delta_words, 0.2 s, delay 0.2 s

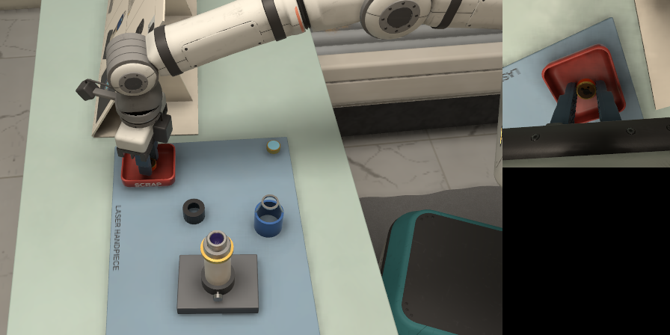R -152 847 658, 0 100 0, 22 0 97, 23. Camera 880, 2 79 61, 100 -3 0

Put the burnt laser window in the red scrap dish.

R down 2 tipaway 0 open 11
